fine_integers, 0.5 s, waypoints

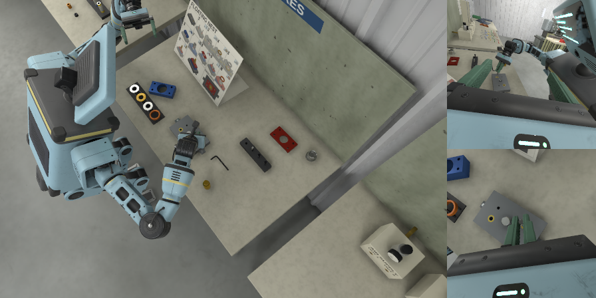R 474 -291 86, 41 50 -76, 77 -64 0, 8. L 465 88 355, -28 -96 -7, -96 28 3, 110. Base. Camera 314 -874 1390, 16 33 -93, 85 -53 -4
47374,-29073,8569,-24434,-11445,-8969,840,46546,8820,35464,10557,-13707,9493,11000,0,0,0

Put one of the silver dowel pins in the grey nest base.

47386,-29026,5932,-24433,-11445,-8972,0,46544,8818,35465,10557,-13707,9493,11000,0,-2,0
